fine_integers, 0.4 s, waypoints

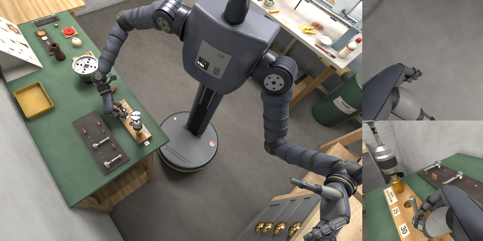R 360 -278 39, -25 66 -71, 92 38 3, 0, tips 21 35 124, 18 54 125, 7 45 63, -10 43 56, -22 42 51. L 439 421 512, 53 -84 4, -82 -53 -23, 96, tips 15 12 123, 21 -106 124, 4 -106 125, -13 -107 122, -28 -104 102. Base. Camera 657 160 962, -44 -18 -88, -56 82 12
35956,-27756,3851,-13386,-20394,-5955,0,2084,3450,12394,1827,5393,12533,672,4464,6313,-1039,4320,5591,-2204,4165,5083,43907,42099,51171,15145,-10849,18026,9600,1503,1198,12309,2112,-10564,12424,397,-10617,12531,-1256,-10691,12154,-2815,-10436,10223,0,0,0

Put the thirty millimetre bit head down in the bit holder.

35577,-27699,3486,-13477,-20408,-5601,0,1710,4412,12121,1787,4503,12226,671,4468,6308,-1076,4275,5545,-2163,4162,5080,44284,41787,51201,15183,-10861,17989,9600,1502,1195,12310,2112,-10563,12425,397,-10616,12531,-1257,-10691,12154,-2815,-10435,10223,-2,0,0
